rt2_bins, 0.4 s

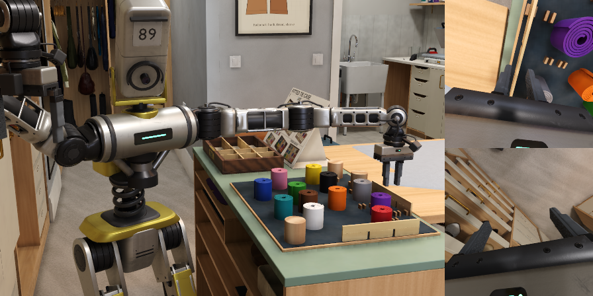R 378 -413 391, 0 0 -100, 81 59 0, 110. L 397 681 84, 0 -1 -100, -39 -92 0, 28. Base. Camera 1350 -712 602, -77 59 -24, 61 79 -1

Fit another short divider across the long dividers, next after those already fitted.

0 128 128 128 128 128 128 0 128 128 98 128 128 128 190 128 128 128
